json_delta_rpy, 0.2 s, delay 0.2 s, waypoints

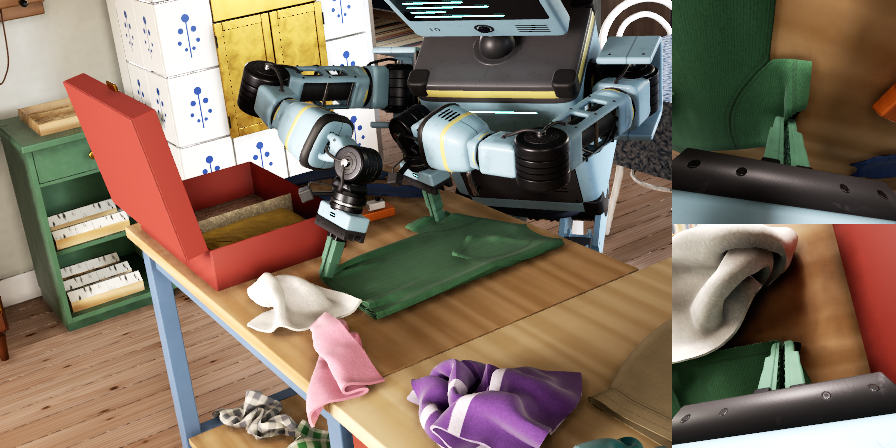R 559 -225 17, 35 -25 -90, -57 -82 1, 5. L 258 -114 16, -17 11 -98, -56 -83 0, 4. Base. Camera 2024 590 791, -82 -44 -38, -43 90 -11

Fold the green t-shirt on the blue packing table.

{"right": {"position": {"x": 1.0, "y": 0.8, "z": 5.3}, "rotation": {"roll": 0.4, "pitch": 0.2, "yaw": 0.5}, "grip": 0.06}, "left": {"position": {"x": 1.9, "y": 2.1, "z": 9.5}, "rotation": {"roll": 0.2, "pitch": -0.4, "yaw": -0.1}, "grip": 0.00}, "base": {"forward": 0.3, "left": 0.2, "turn_left": 0.0}}
